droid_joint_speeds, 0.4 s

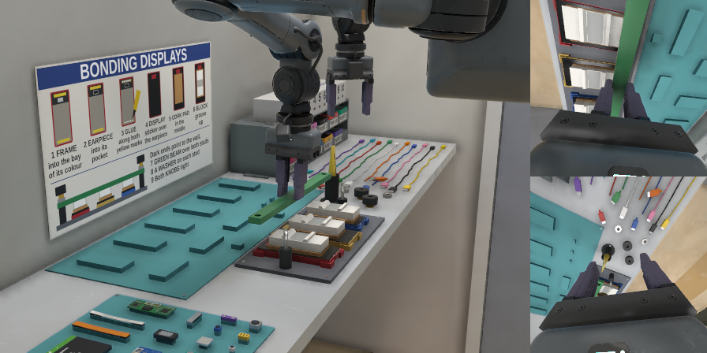R joints 122 66 -123 132 -80 7 27, 352 -320 199, 0 0 -100, -81 -59 1, 74. L joints 94 10 -111 113 -71 -6 100, 355 14 94, 4 0 -100, 100 -2 4, 24. Torso joints 589. Base. Camera -133 1186 476, 40 -87 -27, -91 -42 0

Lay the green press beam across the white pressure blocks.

[-0.01, 0.00, 0.00, 0.00, 0.00, -0.01, 0.00, 0.22, 0.06, -0.06, -0.02, 0.33, 0.02, -0.06, 0.42, 0.85, 0.002, 0.000, 0.000, 0.000]
